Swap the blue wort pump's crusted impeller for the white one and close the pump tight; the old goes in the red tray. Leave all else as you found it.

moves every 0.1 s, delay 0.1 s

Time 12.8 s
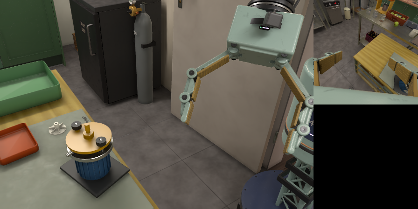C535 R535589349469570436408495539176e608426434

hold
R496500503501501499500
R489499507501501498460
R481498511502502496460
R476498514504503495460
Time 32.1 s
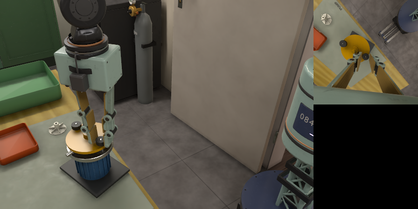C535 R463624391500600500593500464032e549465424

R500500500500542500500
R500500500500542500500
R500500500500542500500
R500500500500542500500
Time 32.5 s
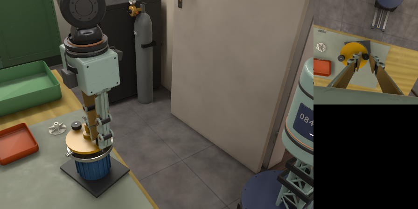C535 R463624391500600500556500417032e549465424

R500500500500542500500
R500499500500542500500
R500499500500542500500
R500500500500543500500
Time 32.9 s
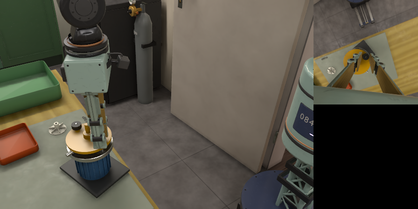C535 R463624391500600500498500400032e549465424

R500501500500543500500
R500500500500542500500
R500500500500542500500
R500500500500543500500
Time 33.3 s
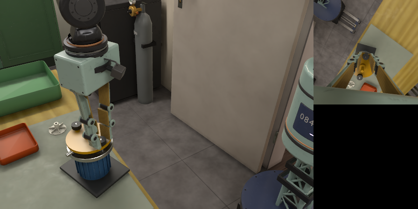C535 R463624391500600500441500419032e549465424

R500500500500542500500
R500500500500542500500
R500500500500542500500
R500500500500543500500
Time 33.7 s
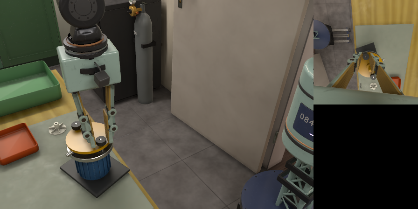C535 R463623391500600500405500468032e549465425

R500500500500533500484
hold
R500500500500502500500
R500500500500496500500
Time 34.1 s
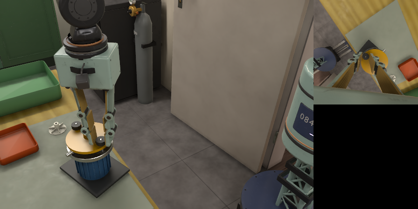C535 R463624391500600500401500513026e549465425

R500500500500486500500
R500500500500472500500
R500500500500462500500
R500500500500458500500
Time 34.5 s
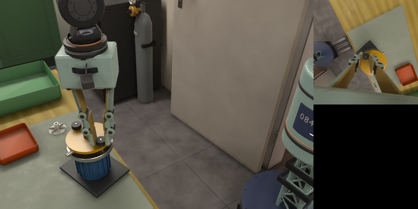C535 R463624391500600500400500492025e549465425

R500500500500458500500
R500500500500458500500
R500500500500458500500
R501500500500458500500
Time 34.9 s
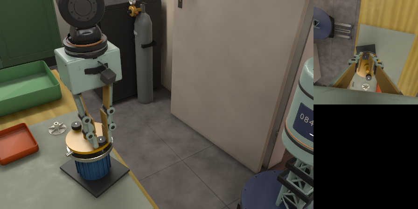C535 R463624391500600500423500437025e549465424

R501500500500458500500
R501500500500458500500
R500499500500458500500
R500499500500458500500
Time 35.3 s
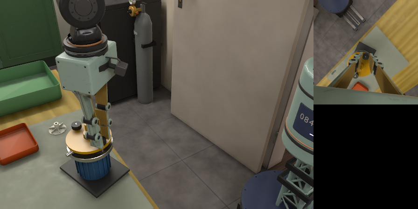C535 R463624391500600500473500404025e549465424

R501499500500458500500
R501499500500458500500
R501499500500458500500
R500499500500458499500
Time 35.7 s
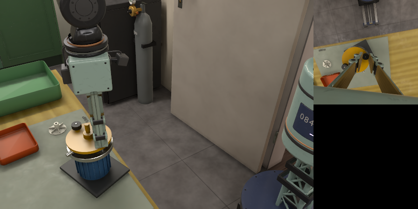C535 R463623391500600500533501406025e549465424

R500499500500459499500
R500499500500458500500
R501499500500458500500
R500499501500458499500
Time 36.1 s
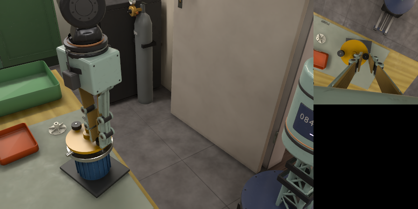C535 R463623391500600500581501441025e549465424

R500499501500458499500
R500499501500458500500
R500499500500458499500
R500499500500458499500
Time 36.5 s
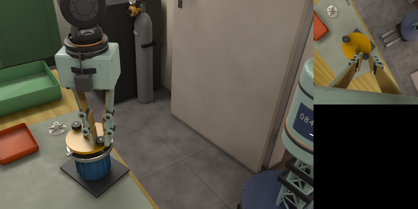C535 R463623391500600500600500498025e549465424

R500499500500458499500
R500499501500458499500
R500499501500458500500
R500499501500458500500
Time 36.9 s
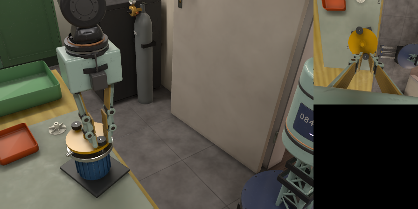C535 R463623391500600500583500556025e549465425

R500499500501458500500
R500499500501458500500
R500499500500458500500
R500499500500458500500
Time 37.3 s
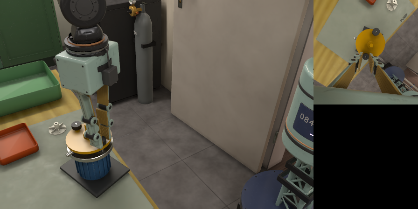C535 R463623391500600500536500593025e549465425

R500499500501462500500
R500499500501476500500
hold
hold
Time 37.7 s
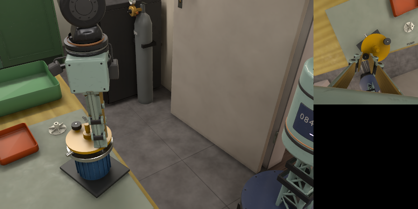C535 R463623391500600500487500599025e549465425

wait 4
R500498500
hold
hold
R500498500500500500510
R500498500500500500506
hold
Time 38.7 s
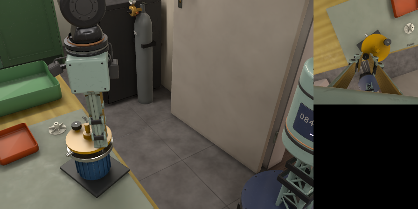C535 R463623391500600500486500599025e549465425

hold
R500501500500504500500
R500501500500519500500
R500500500500534500500
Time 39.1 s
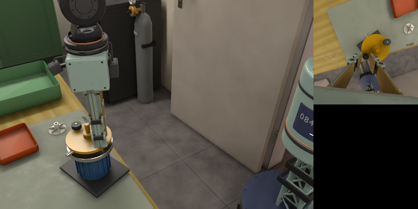C535 R463623391500600500488500599031e549465425

R500500500500541500500
R500500500500543500500
R500500500500543500500
R500500500500542500500
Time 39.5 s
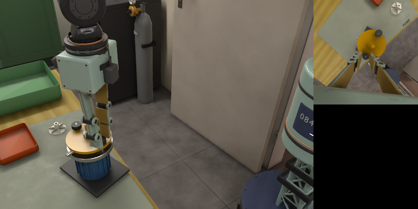C535 R463623391500600500540500591031e549465425

R500500500500542500500
R500500500500542500500
R500500500500543500500
R500500500500543500500
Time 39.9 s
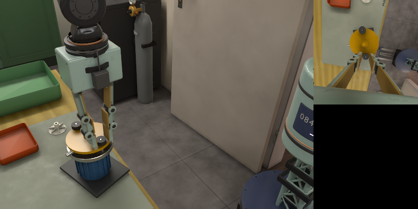C535 R463623391500600500586500552031e549465425

R500501500500542500500
R500500500500542500500
R500500500500542500500
R500500500500542500500
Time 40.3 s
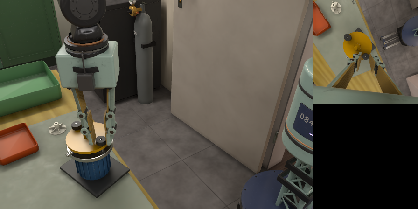C535 R463623391500600500600500493031e549465425

R500500500500542500500
R500500500500543500500
R500500500500543500500
R500500500500542500500
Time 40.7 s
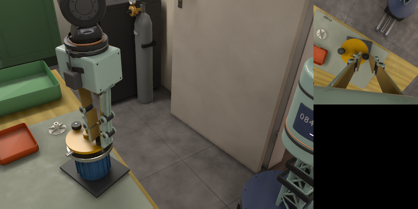C535 R463623391500600500577500436031e549465424

R500500500500542500500
R500500500500542500500
R500500500500542500500
R500500500500543500500
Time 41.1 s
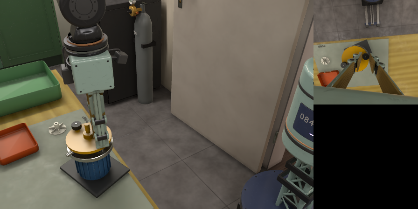C535 R463623391500600500527500404031e549465424

R500500500500543500500
R500500500500543500500
R500500500500542500500
R500500500500542500500
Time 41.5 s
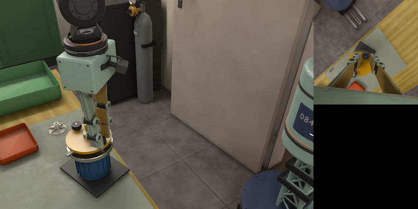C535 R463623391500600500466500406031e549465424

R500499500500542500500
R500500500500543500500
R500500500500543500500
R500500500500542500500
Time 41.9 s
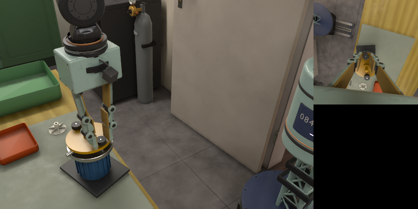C535 R463623391500600500418500443031e549465424

R500500500500542500500
R500500500500542501484
R500500500500530501500
hold
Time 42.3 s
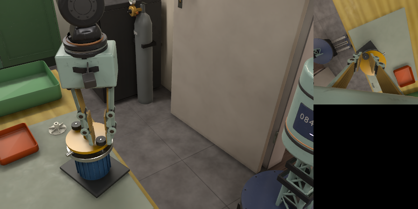C535 R463623391500600500400500501031e549465425

R500500500500500500500
R500500500500495500500
R500500500500484500500
R500500500500469500500
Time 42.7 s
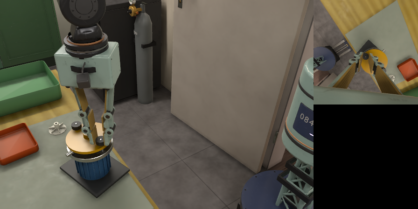C535 R463623391500600500400500510024e549465425

R500500500500460500500
R500500500500458500500
R500500500500458499500
R500500500500458499500
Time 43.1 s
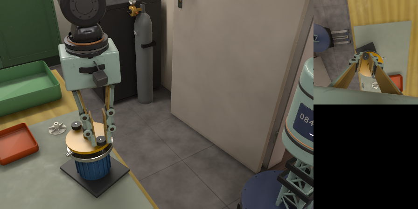C535 R463623391500600500408500460024e549465425

R500500500500458500500
R500500500501458500500
R500500500501458500500
R500500500500458500500
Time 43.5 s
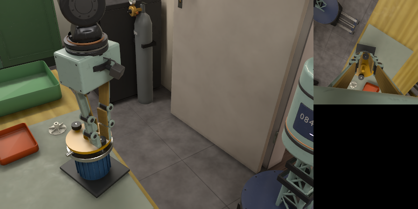C535 R463623391500600500448500415024e549465425

R500500500500458500500
R500500500500458500500
R501500500501458500500
R501500500500458500500
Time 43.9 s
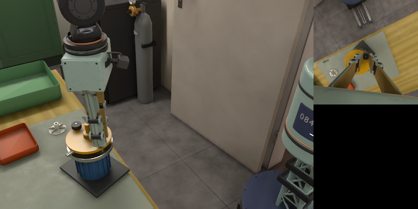C535 R463623391500600500506500400024e549465425

R500500500500458500500
R500500500500458500500
R500500500500458500500
R500500500500458500500
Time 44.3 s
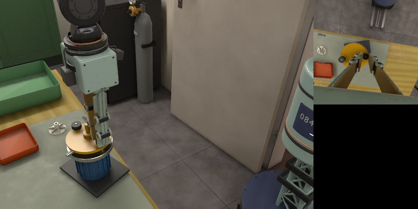C535 R463623391500600500562500422024e549465425

R500500500500458500500
R500500500500458500500
R501500500500458500500
R500500500500458500500
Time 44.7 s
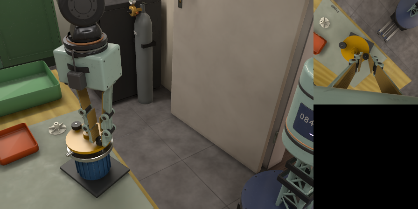C535 R463623391500600500596500471024e549465425

R500500500500458500500
R500500500500458500500
R500500500500458500500
R500500500500458500500
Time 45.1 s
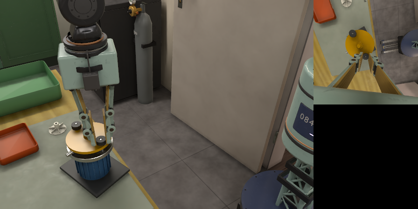C535 R463623391500600500595500531024e549465425

R500500500500458500500
R500500500500458500500
R500500500500458500500
R500500500500458500500
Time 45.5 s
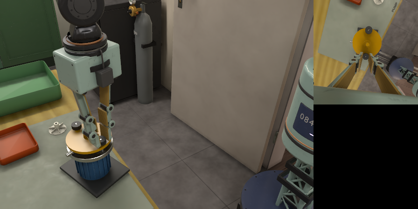C535 R463623391500600500560500580024e549465425

R500500500500458500500
R500500500500458500500
R500500500500464500500
R500500500500480500500
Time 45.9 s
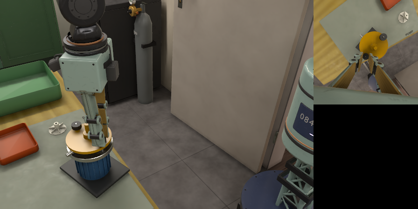C535 R463623391500600500503500600024e549465424

hold
hold
R500500500500500500510
R500500500500500500508
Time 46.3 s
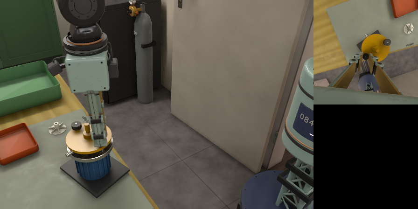C535 R463623391500600500486500599024e549465424

hold
hold
R500500500500501500500
R500500500500514500500
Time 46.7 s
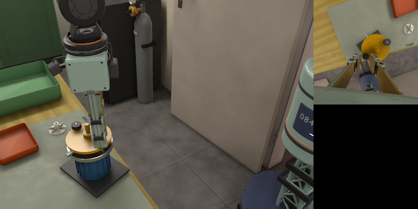C535 R463623391500600500486500599032e549465424

R500500500500530500500
R500500500500540500500
R500500500500542500500
R500500500500542500500
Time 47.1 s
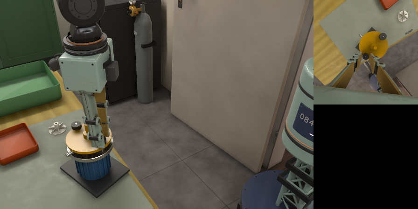C535 R463623391500600500521500598032e549465425

R500500500500542500500
R500500500500543500500
R500500500500543500500
R500500500500543500500
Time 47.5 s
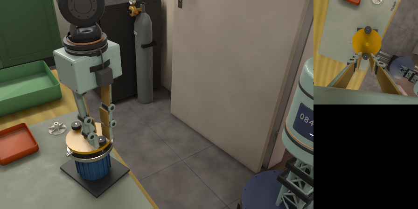C535 R463623391500600500573500568032e549465425

R500500500500542500500
R500500500500542500500
R500500500500542500500
R500500500500542500500
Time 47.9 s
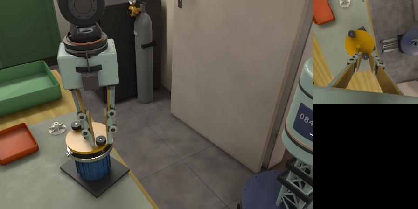C535 R463623391500600500599500513032e549465425

R500500500501542500500
R500500500501542500500
R500500500500543500500
R500500500500542500500
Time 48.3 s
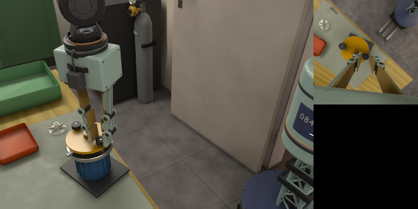C535 R463623391500600500588500453032e549465424

R500500500500542500500
R500501500500542500500
R500500500500542500500
R500500500500543500500
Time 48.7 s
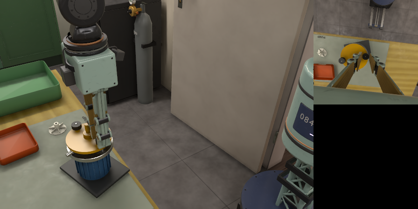C535 R463623391500600500546500411032e549465425

R500500500500543500500
R500500500500542500500
R500500500500542500500
R500500500500542500500
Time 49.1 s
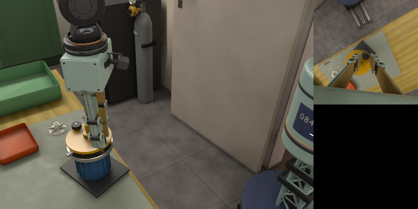C535 R463623391500600500486500401032e549465425

R500500500500542500500
R500500500500542500500
R500500500500542500500
R500500500500543500500
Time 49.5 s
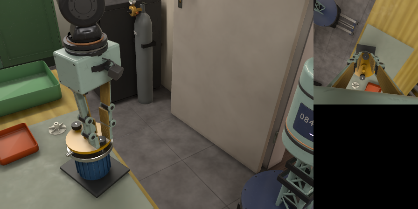C535 R463623391500600500432500427032e549465425

R500500500500543500500
R500500500500542500500
R500500500500542500500
R500500500500534500483
